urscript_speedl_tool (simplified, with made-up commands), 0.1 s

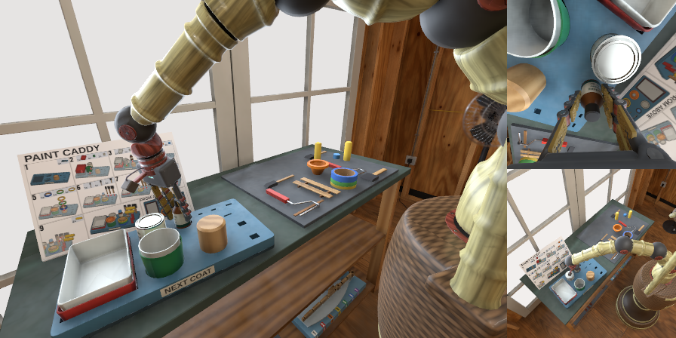R -230 354 560, 11 97 23, -89 -1 46, 43. Base. Camera 1278, -2 38 93, 100 4 0

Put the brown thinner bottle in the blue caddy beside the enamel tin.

speedl(in_tool([0.000, 0.000, 0.000, 0.00, 0.00, 0.00]), a=5)
rq_move(144)
set_base([0.000, 0.000, 0.00])
